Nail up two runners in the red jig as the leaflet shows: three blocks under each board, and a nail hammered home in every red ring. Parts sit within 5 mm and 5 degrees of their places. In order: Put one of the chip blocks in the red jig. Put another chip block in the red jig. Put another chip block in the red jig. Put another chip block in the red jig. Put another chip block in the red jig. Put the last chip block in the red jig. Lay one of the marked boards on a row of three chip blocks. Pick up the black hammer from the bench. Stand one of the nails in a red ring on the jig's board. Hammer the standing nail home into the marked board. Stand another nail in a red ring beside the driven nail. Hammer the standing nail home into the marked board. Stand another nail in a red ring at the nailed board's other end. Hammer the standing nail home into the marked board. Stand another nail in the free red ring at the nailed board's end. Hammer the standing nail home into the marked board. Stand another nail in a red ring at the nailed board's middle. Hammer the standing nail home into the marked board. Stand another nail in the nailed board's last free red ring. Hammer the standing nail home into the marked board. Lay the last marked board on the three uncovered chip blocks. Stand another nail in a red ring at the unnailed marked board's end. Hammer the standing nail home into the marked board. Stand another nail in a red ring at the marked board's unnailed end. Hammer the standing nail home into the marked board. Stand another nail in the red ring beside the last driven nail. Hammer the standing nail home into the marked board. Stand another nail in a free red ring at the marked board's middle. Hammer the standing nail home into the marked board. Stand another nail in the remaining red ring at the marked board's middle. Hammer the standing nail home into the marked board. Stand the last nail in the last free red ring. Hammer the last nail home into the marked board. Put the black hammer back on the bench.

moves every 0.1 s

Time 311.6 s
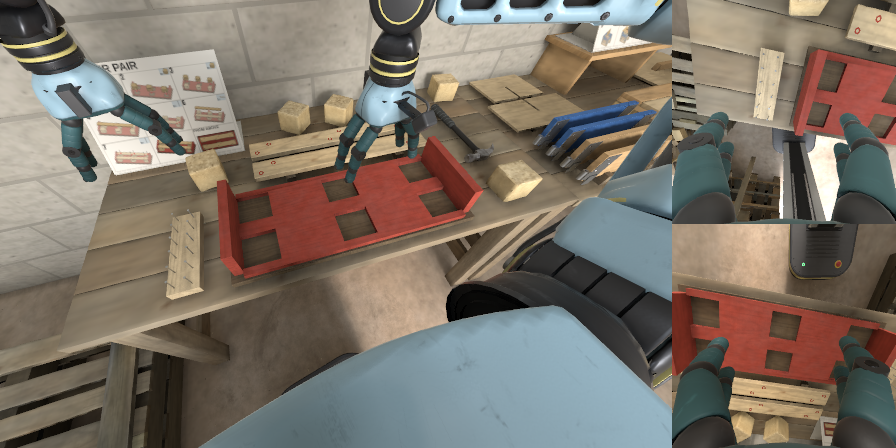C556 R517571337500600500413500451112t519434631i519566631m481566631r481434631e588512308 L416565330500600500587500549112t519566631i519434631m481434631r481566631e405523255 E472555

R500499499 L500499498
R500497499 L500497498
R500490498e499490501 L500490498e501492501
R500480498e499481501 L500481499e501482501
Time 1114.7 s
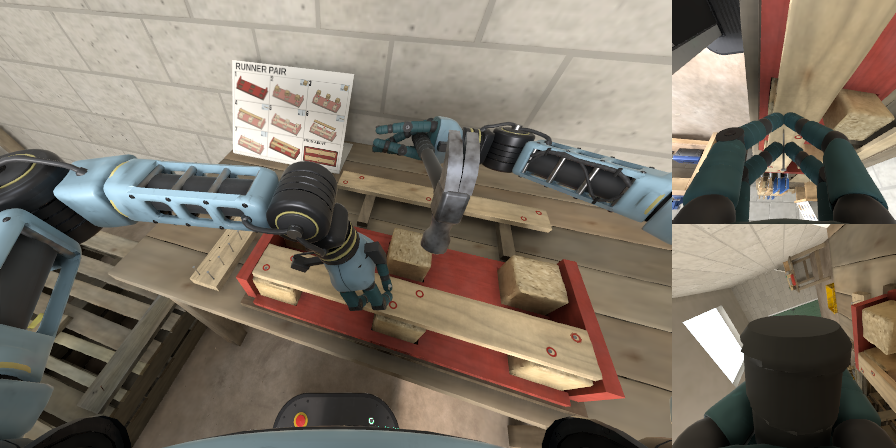C551 R523563360402498518492594468000t519523627i519533641m481513640r481490640e611550282 L518596293546589494512500599000t519506631i519493631m481492631r481508631e416549298 E500550

hold
hold
Rm500488497
hold
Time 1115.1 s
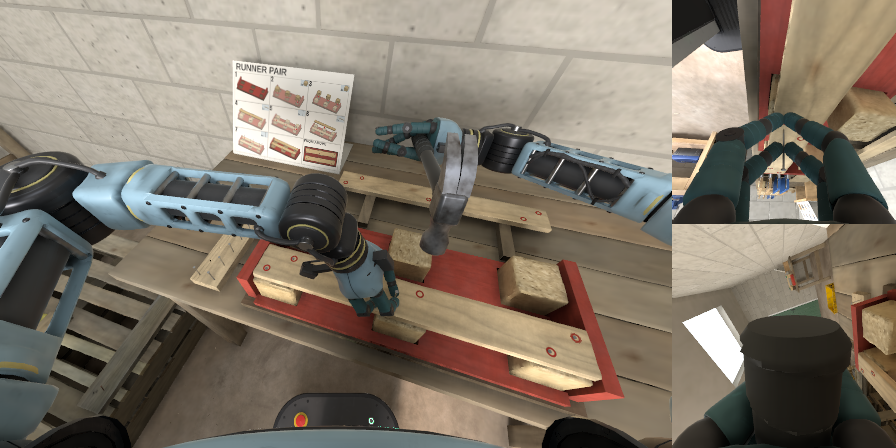C551 R523563360402498518492594468000t519523627i519533641m481511640r481490640e611550282 L520598292547588494512500599000t519506631i519493631m481492631r481508631e418550299 E500550

Rm500490497
hold
L499500499
L498500499
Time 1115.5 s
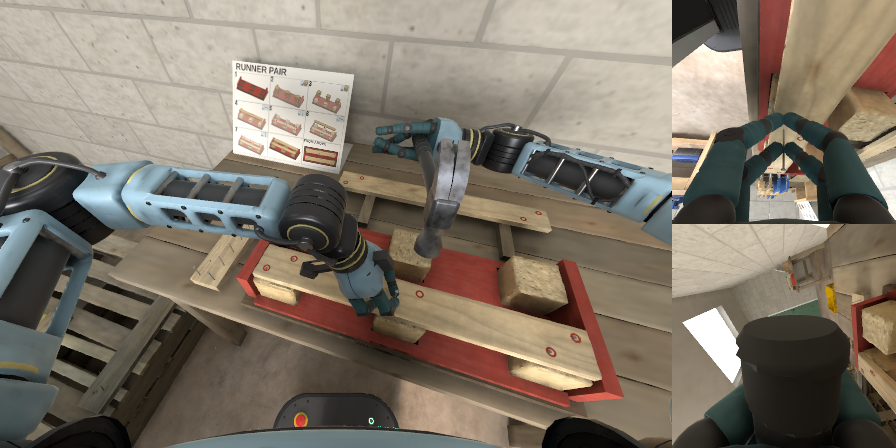C551 R523563360402498518492595468000t519523627i519533641m481509639r481490640e611550282 L520598292547588494512500599000t519506631i519493631m481492631r481508631e418550299 E500550

hold
Rm500494499
hold
hold
Rm500491498
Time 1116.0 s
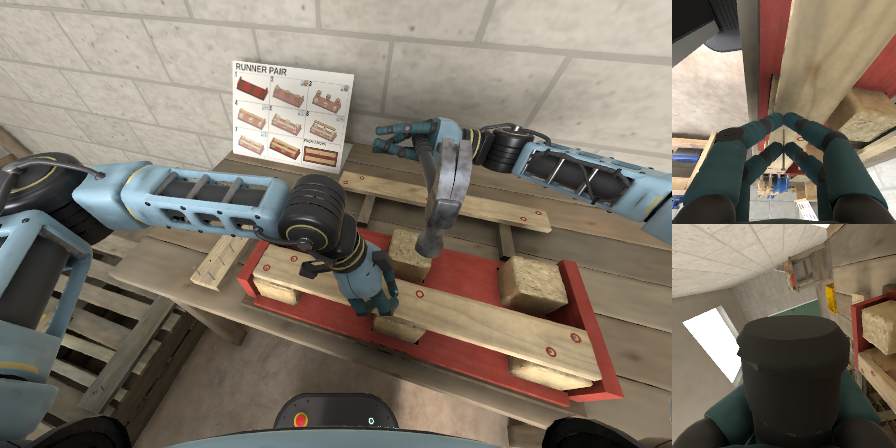C551 R523563360402498518492594468000t519523627i519533641m481511639r481490640e611550282 L520598292547588494512500599000t519507631i519493631m481492631r481508631e417550299 E500550

Rm500491498
hold
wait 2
L500501499501500500500
L501504500
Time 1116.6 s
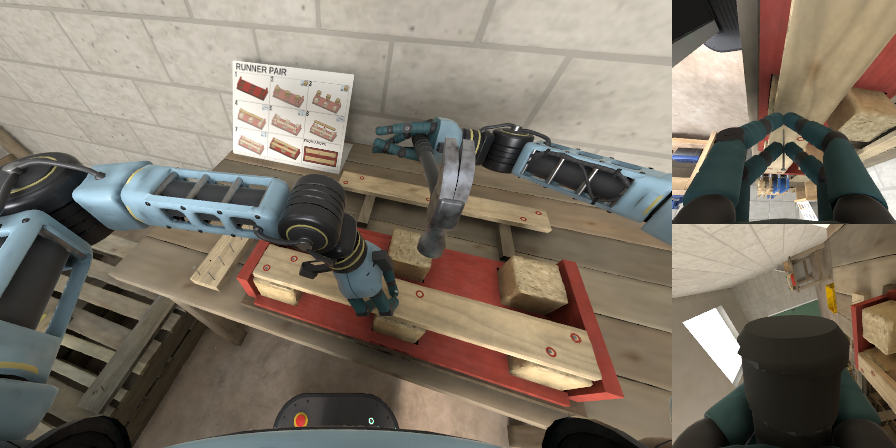C551 R523563360402498518492594468000t519523627i519533641m481510640r481490640e611550282 L520598293547588495512500599000t519506631i519493631m481492631r481508631e418550299 E500550

L502506500
L502506500501500500500
L501506499
L499505499
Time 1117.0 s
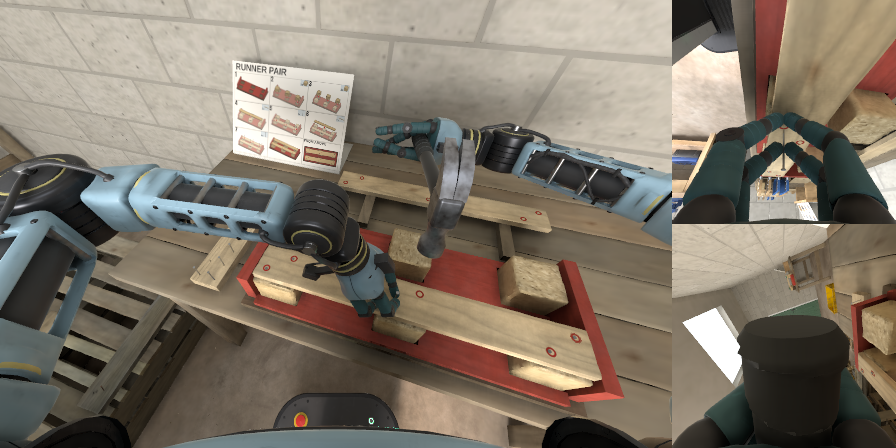C551 R523563360402498518492594468000t519523627i519533641m481510640r481490640e611550282 L521600293547588495512499599000t519506631i519493631m481492631r481508631e419551299 E500550

hold
hold
L499500498
hold
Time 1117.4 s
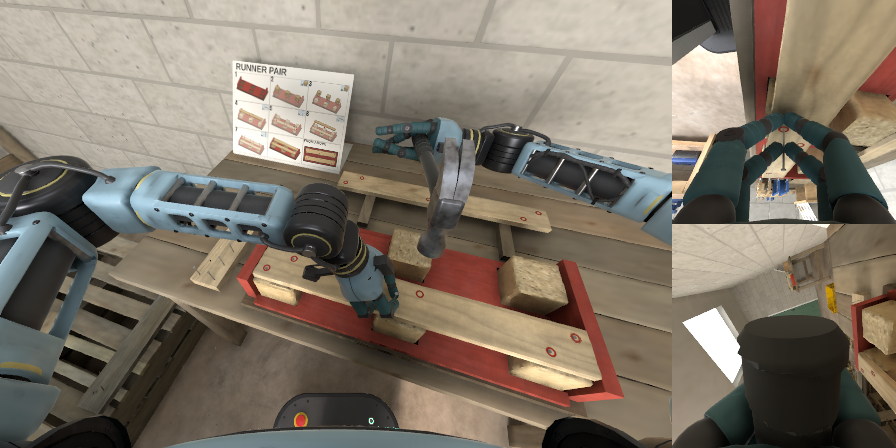C551 R523563360402498518492594468000t519523627i519533641m481510640r481490640e611550282 L521601293547588496512499599000t519506631i519493631m481492631r481508631e418552299 E500550

hold
hold
L499500499
hold
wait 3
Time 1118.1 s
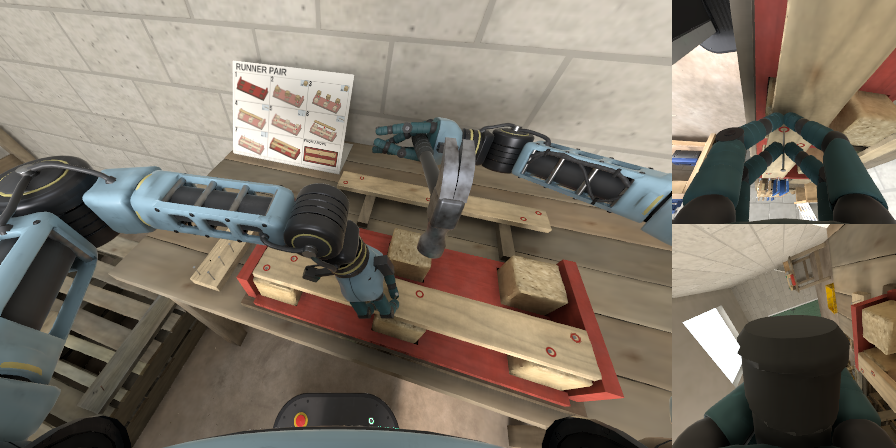C551 R523563360402498518492594468000t519523627i519533641m481510640r481490640e611550282 L521601293547588496512499599000t519506631i519493631m481492631r481508631e418552299 E500550

R496567500519501493500
R494616499536502488500
R496572498520501492500e492535505
R501473497489500500500m500497500e505487497
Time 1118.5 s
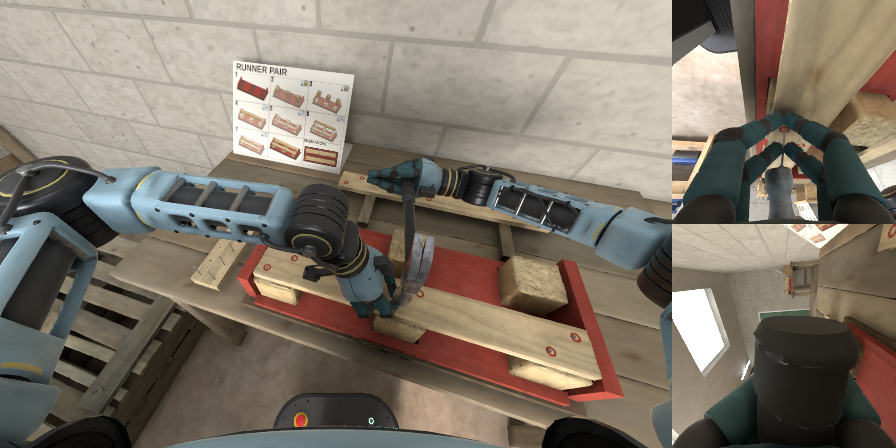C551 R522589360402500519499600495000t519523627i519533641m481505638r481490640e607562284 L521601293547588495512499599000t519506631i519492631m481491631r481507631e418552299 E500550

R503415496471500504500m500498500e513457493
R502420495472500504500i500445484m500497500e509460493 Le500501500
R501453497480500502500i500464495m500495499e503474497
Ri500461493m500495499e500488500
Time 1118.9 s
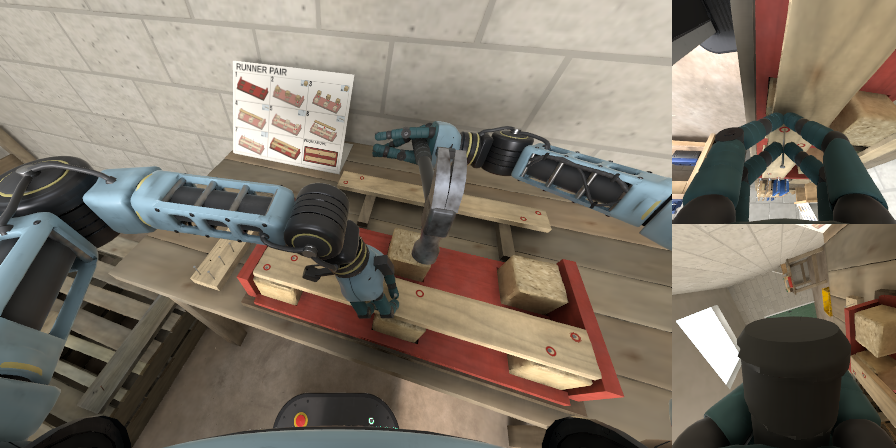C551 R524564360402501519495595469000t519523627i519533641m481512640r481490640e612550282 L521601293547588496512499599000t519506631i519492631m481491631r481508631e419552300 E500550

Ri500459493
Ri500454491
Ri500451490m500494499
Ri500449489
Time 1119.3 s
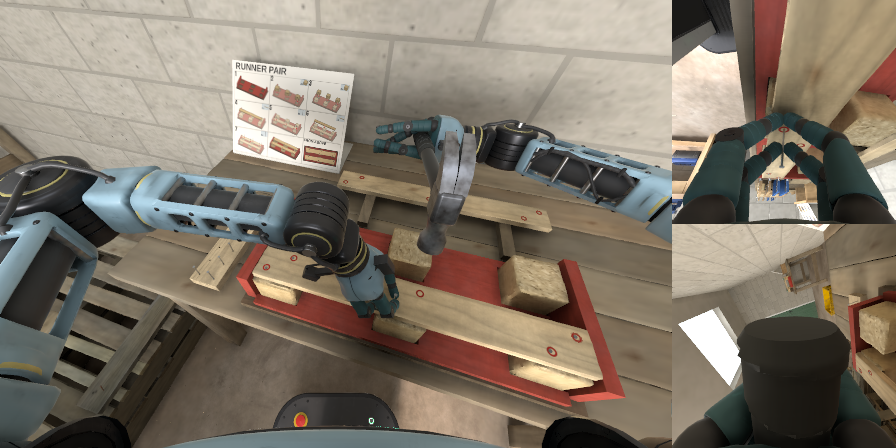C551 R524562360402500519494595468000t519524626i519534641m481513640r481490640e612549281 L521601293547588496512499599000t519506631i519493631m481491631r481507631e418552299 E500550

R499498498496499500500i500447487
R497536500509500497500i500444485e493516508
R494603502531501492500i500442484e482551515
R494601500529501492500i500441483m500493499e483549513
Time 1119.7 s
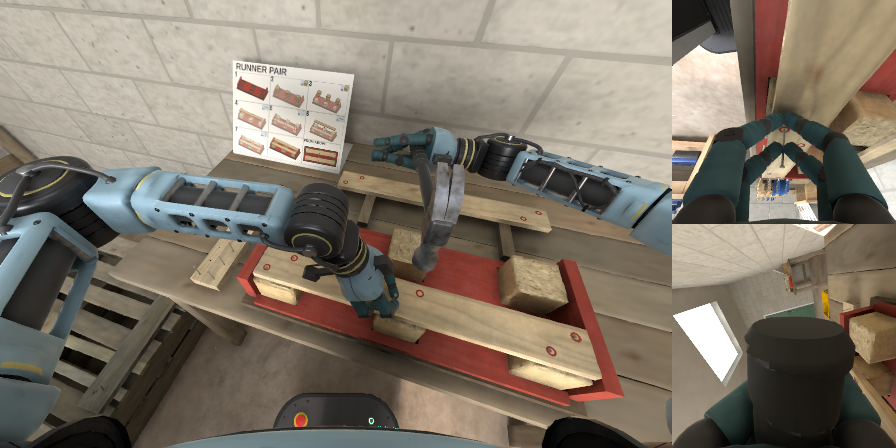C551 R523575361402500519497598482000t519524627i519534641m481512640r481490640e610556284 L521601293547588496512499599000t519506631i519493631m481491631r481508631e419552300 E500550

R499519498502500498500i500440481m500492498e497509503
R502435496476500504500m500492498e511465494
R503412495470500505500i500440482m500496499e512455492 Le500496501
R501436496476500504500i500462494m500490498e506467495
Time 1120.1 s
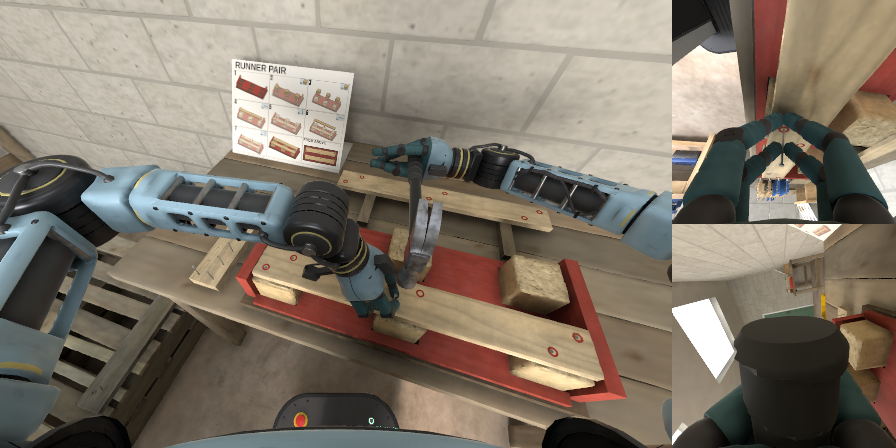C551 R523574360402499519496598482000t519523627i519532641m481512640r481490640e611553282 L520600293547588495512499599000t519506631i519493631m481491631r481507630e418551299 E500550

R501468498486499501500i500460493m500491498e501483499
Ri500457492e499493501
Ri500453491
Ri500451489
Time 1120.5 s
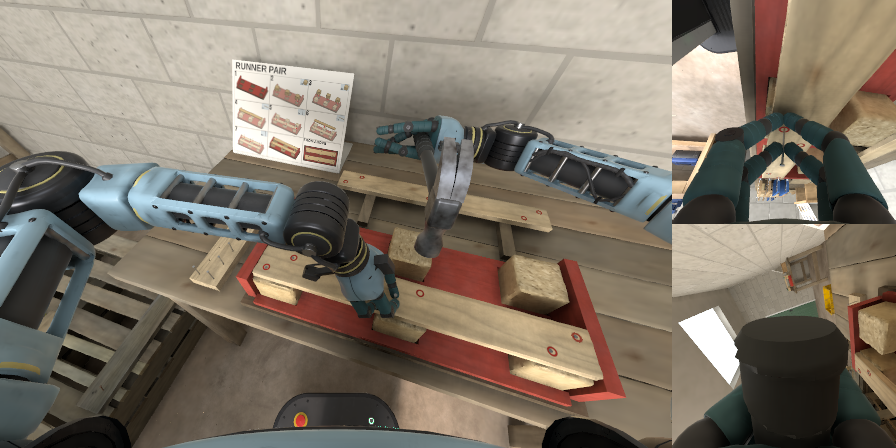C551 R524563360402500518494595469000t519524627i519534641m481510640r481490640e611549282 L521601293547588495512499599000t519506631i519492631m481491631r481508631e419550299 E500550

Ri500448488
Ri500446486 Lt500500499i500501499m500502499
Ri500444485 Lt500503500i500498500m500499500r500502500
Ri500442483 Lt500506500i500495500m500496500r500505500
Ri500440482 Lt500507500i500494500m500495500r500506500
